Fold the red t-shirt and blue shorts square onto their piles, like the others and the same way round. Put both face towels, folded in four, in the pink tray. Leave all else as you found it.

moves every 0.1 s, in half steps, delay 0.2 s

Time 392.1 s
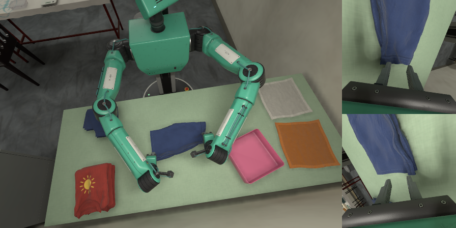C566 R462713282492584553495553415036e412655328 L535713308491584554485445582037e580641358

R483476507495532511500 L491474506494488498500e505478511
R482480505494534513500e477476506 L488478506492488497500
R483484503494534513500 L485482507492488497500
R482482502494534513503 L481484506493488500503
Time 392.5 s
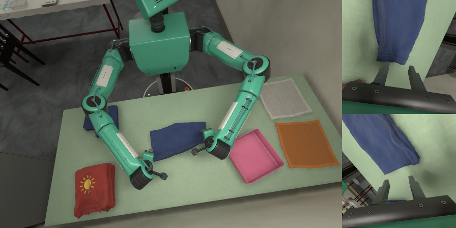C566 R459706284497586551471549418045e403649330 L533706308488587549477450583045e583635361

R481484503496532512500 L475486507493488500500
R479486502496532512500 L474486506494488498500
R479488502495532511500 L469488505492490497500e498500499
R479488502494532513500 L467488506492490497503e495500497
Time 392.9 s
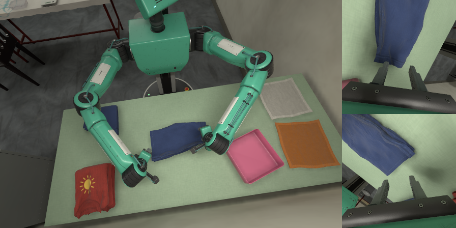C566 R455703284502588548448542426048e397644331 L529703309485589543469455584048e585632363

R482490502494532513500 L465488508493488500500e493490500
R483490500494532513504 L465488508493488500500e490486500
R482490502495532511500 L464490506492488497500
R483492500496532512500 L462494505492488497503
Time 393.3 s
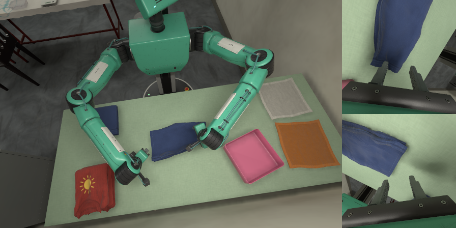C566 R451701284504590544428533439048e391640333 L522701310483591537462459583051e585630364

R487494501495532514500 L462494505494488498500
R490494500494534513503 L465494505493488500500
R493496503494532513500 L468496504491488499500
R494496501494532513500 L468498504492488497500
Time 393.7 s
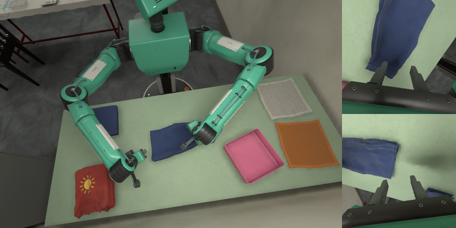C566 R448699283506592540413524457052e387637335 L515700311482593530454464581054e583627364

R500498503494532513500 L469498505494490498500e483488496
R503500500494534513500 L472500502493490500500e485488497
R507498500496532512500 L472500502493488500500
R510498502495532511500 L471500504492488497500
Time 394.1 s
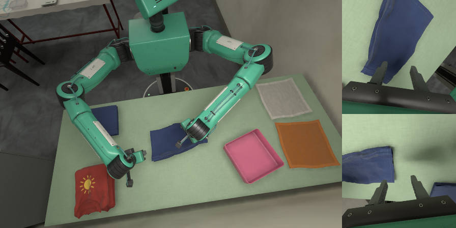C566 R447699283507594534403514479055e385634337 L508699311481595524447469579054e580624364

R513500502494532513500 L472500502492488497500
R516502501494532513500 L471500504491488499500
R520502502495532514500e527486500 L473502503493488500500
R523502502494532513500e530484499 L472502502493488500500
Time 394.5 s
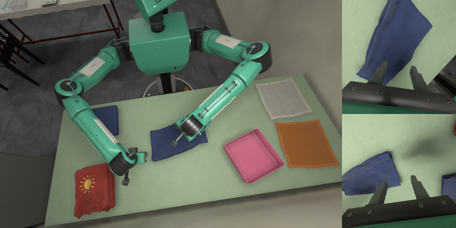C566 R449699283506596529400505502055e385631338 L502700311480597517440475576054e577621364

R526500501494532513500 L472504502494488498500
R528502502495532511500 L472502502492490497500e473486496
R529504501495532511500 L472504502492490497500e472484495
R530506502494532513500 L472506502491488499500e475488494
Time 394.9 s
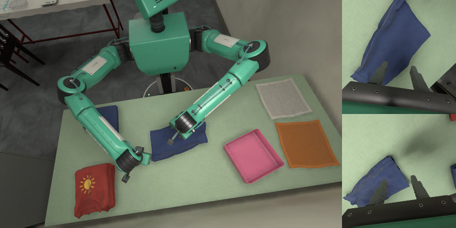C566 R454700283503597524403497525055e390627338 L496700311480597510433479571054e574619364

R535506502494532513500e536506491 L472508502493488500500e475492494
R537508504495530511500e531518487 L474508502494488498500
R530506502496526509500e530516489 L478506500494490498500
R523502502497518508500 L484504501496494499500
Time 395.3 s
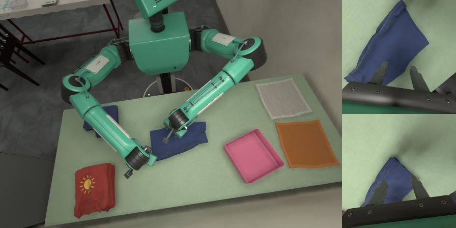C566 R460702283499598520413490548055e397625337 L490702311481598503427484567054e568615363

R513500502498510503500 L492500504
R506498502499504502500
R499498502 L499498502
hold
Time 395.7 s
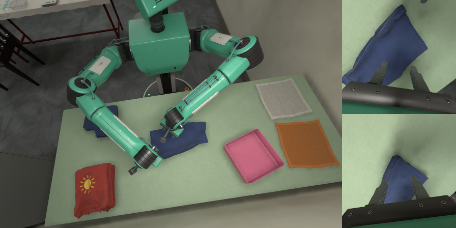C566 R465703283497598518421487560055e401627336 L486703311482598500424486563054e565614363

hold
B500498507
B499495518
B499490532
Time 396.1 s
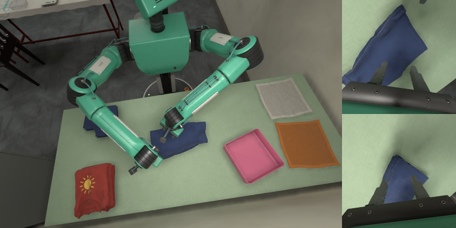C566 R465703283497598518421486560055e401627336 L486703311482598500424486563054e565614363

B499487543
B499484554
B498481563
B498478571
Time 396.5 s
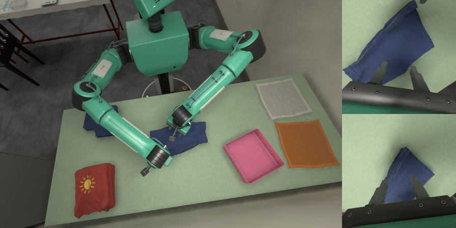C566 R478703283495598518415486552055e408627330 L496703313482598498418486555054e569614371

B498478575
B498477579
B498477579
B499477578
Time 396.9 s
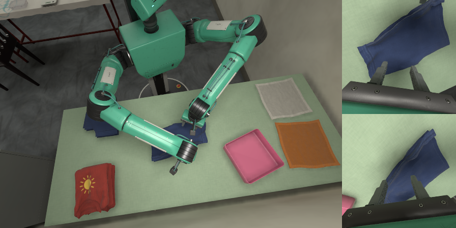C566 R505703287491598516407486533055e425627319 L516703320483598494408486537054e574614391

B499478572
B498480566
B498483557
B499487547
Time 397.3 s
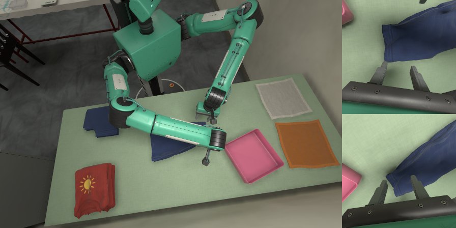C566 R531703297488598514402486512055e447627311 L535703332484598490402486516054e576614415

B499490535
B499493522
B500497510
hold
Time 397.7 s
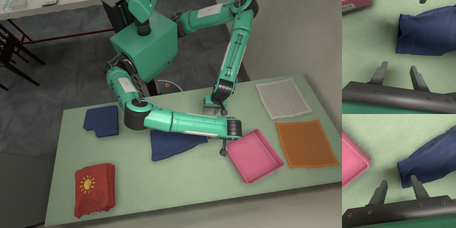C566 R545703306486598512401486499055e461627309 L544703341486598488401486503054e575614429

hold
hold
hold
hold
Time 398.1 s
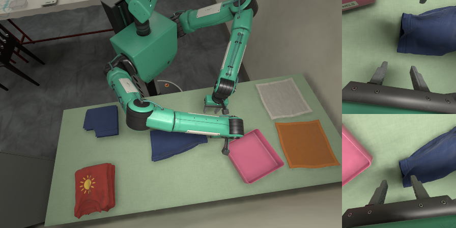C566 R546703306486598512401486498055e463627309 L545703342486598488401486502054e575614431

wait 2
R492508504 L495510497
R484520509 L489522488501498498500
R478536511498498499500 L485536480
R474548513498498496500 L483546476500498497500
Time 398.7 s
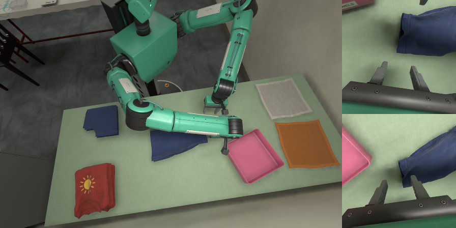C566 R545704307486598512401486498055e462627308 L544705341486598488401486502054e574614431

R476552513 L485552480500496497500e485526458
R480554511500498497500 L487554484e484526457
R487554508e496534485 L491554489502498497500
R491556506498498499500e497548481 L495556494502498497500
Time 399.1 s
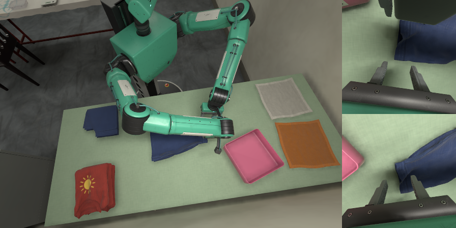C566 R541714309488599511401488497055e459629305 L541715336488599489401488500054e572618423

R496556502 L498556499
R498554503 L499556502
R500544503 L500544503e512540489
R500532503 L499532502e518542495
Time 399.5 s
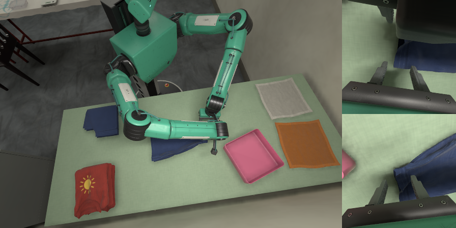C566 R539727310489599510401489496055e458636302 L540727335490599490401489499054e570624416

R499516502 L499516502e516532499
hold
hold
hold
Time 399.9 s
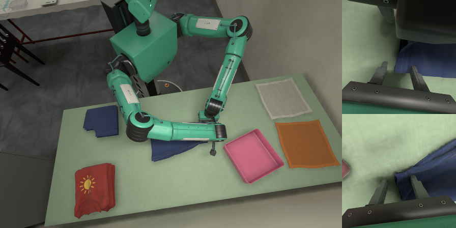C566 R539733310489599510401489496055e460640302 L540733335489599490401489499054e572631415

hold
hold
R500498503 L500498503
R502498504
L500498503
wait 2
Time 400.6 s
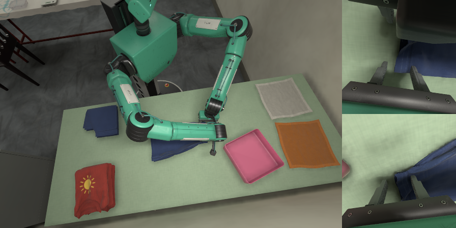C566 R539733310489599510401489496055e460640302 L541733335490599490401489499054e573631415

hold
R499500502 L499500502
R499502502 L499502502
R499504502 L499504502
R499506502 L500506500
R498506503 L499506502
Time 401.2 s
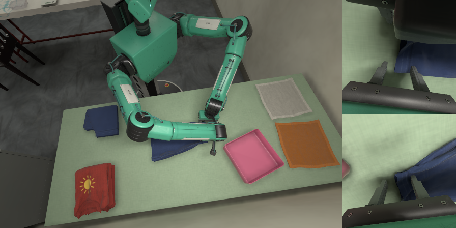C566 R540733310489599510401489496055e460640302 L541733335490599490401489499054e573631415

R498506503 L499506502
R498506503 L499504502
R499506502 L499504502
R499504502 L497506500
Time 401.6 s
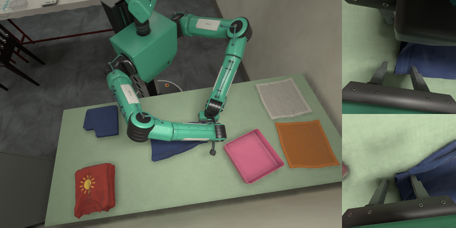C566 R539735310489599510401489496055e460641302 L541735335490599490401489499054e573632415

R498504503 L497506500
R498504503 L499504502
hold
hold
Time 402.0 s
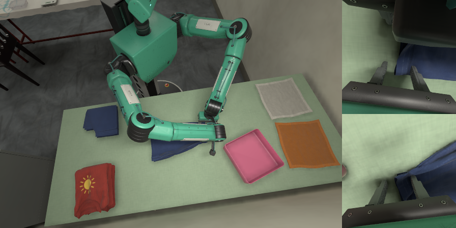C566 R539736310489599510401489496055e460642302 L540736334490599490401490499054e572632414

R496504502502500501496 L497504500499498502497
R493506503 L494504501498498503500
R490506503500498503491 L492504501498500506495
R490504503501498506500 L490506500
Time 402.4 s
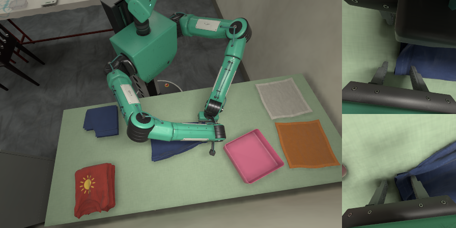C566 R539736310489599510401490496052e460642301 L540736334490599489401490498051e572632414

R489504502500500507495 L490504500501500506494
R489504502500500507500 L487504501500500507500
R487504501500498507494 L487504501500500507494
R487506501500498507500 L486504502499502509500
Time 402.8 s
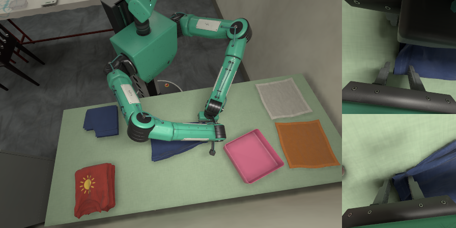C566 R539736310487599510401488496042e461642302 L540736334488599489401487498042e573633415

R487506501501500508493 L487504501499502509494
R486504500500500510500 L487502501499502509500
R487504501500500510494 L488502499500500510494
R486506500499498512500 L487504501499500512500
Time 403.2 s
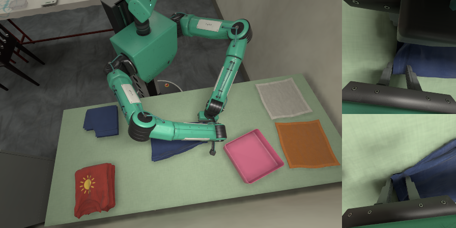C566 R537736310483598510401484495031e461642302 L539736335483598489401483499031e575635416

R487504501501498513495 L490502500498502513494
R487504501500498517500 L489502502499502516500
R487504501500500517494 L488502499500502514495
R487504501501500513500 L490502500499502512500
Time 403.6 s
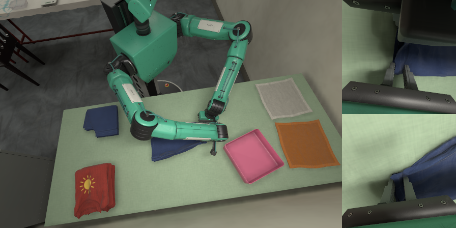C566 R536735310476597510403477494021e463642303 L537736335476596489403476500020e577638417

R490504500500500507492 L491502499500502507492
R490506500499500504492 L493502500499500504492
hold
R494504501 L497502500
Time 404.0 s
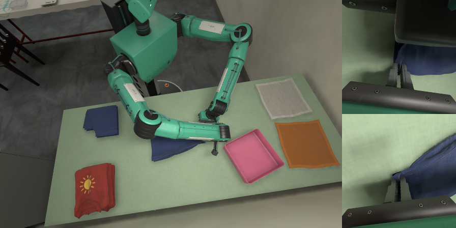C566 R535736310470595509405470494008e467643305 L536736334469595489405469501008e580643419

hold
hold
L497504500
hold
hold
R494506501
hold
L499504502
R496504502
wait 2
R494506501
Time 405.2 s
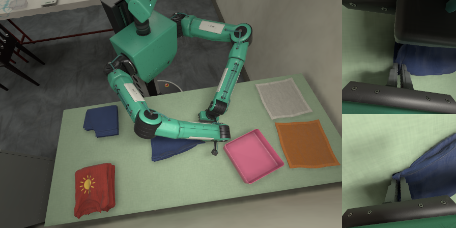C566 R535736310469595509405469494008e467643305 L535736334469594489405469500007e580643419

hold
R496504502
hold
hold
R494506501 L499502502
hold
L499504502
R496504502
hold
hold
R494506501
hold
hold
R496504502
hold
R496506502
hold
hold
hold
hold
R494504501
hold
hold
hold
R496506502
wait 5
R496504502
hold
hold
hold
R496506502
hold
hold
hold
R492494501 L494492501
R490482500501500498500e482508487 L492480501500500497500
R487464501501502496500e469504481 L489462502499500494500
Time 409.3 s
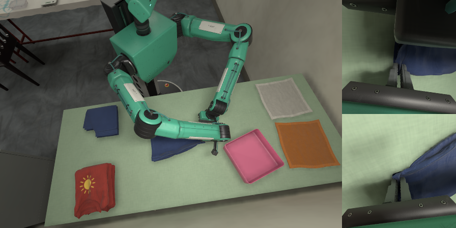C566 R534736310469595509405469494008e467643305 L535736334469594489405469500008e580643419

R484450501502504494495 L487448501500500493495
R484442501499504494500 L486442502502500494500
R486442500499504494500 L489444502502500494500e484462499
R487444501501504496500 L489444502500502493500
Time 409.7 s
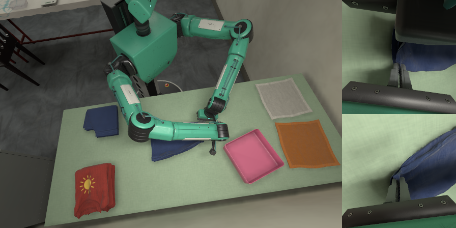C566 R532728310472595510404472496004e461642302 L533728334472595489404472500004e579638419

R486442500501504496500 L487444501500502493500
R486442500499504494500 L486444502502500494500
R486446500499504494500 L488446504501500496500
R487454501501502496500 L490454503501500496500e487472501
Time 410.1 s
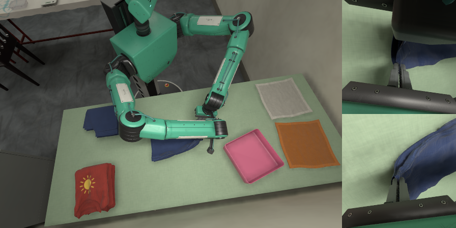C566 R529716310476596510403476499003e454635301 L530716334477597490403477501004e575629420

R492468501 L493468503500500497500e488478499
R496482502 L497482500500500497500e492490497
R499494502500502500500
hold
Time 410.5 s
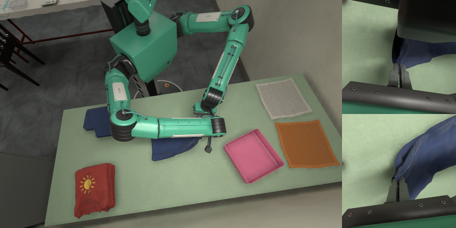C566 R527708309479597511402479500003e448630300 L528708334479597490402479501004e573623420

hold
hold
R490484503500502497500 L492484504500502497500
R483468503499504494500 L485468504500504497500
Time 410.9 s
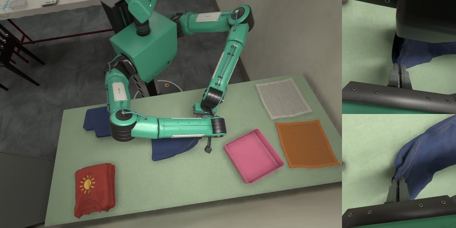C566 R527708309479597511402479500003e448630300 L529708334480597490402480501004e572622420

R472450505499506492500 L478450504499508494500
R468438507499508492500 L477440506499510492500e477466501
R468432507499510492500 L480434508500510490500e473460503
R473432508499510492500 L483432507500510490500e478466504
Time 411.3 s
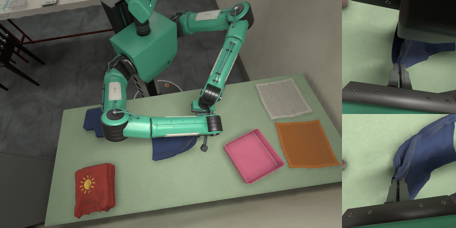C566 R523700310483598511402483504003e442626299 L525701334482598490402482505004e571619421

R477432508499510492500 L488432506499510492500e481470506
R481434509499510492500 L493432507499510492500e481470509
R486434510499510492500 L496434509499510492500e483472510
R491434513500510490500 L498434510500510490500e486474510
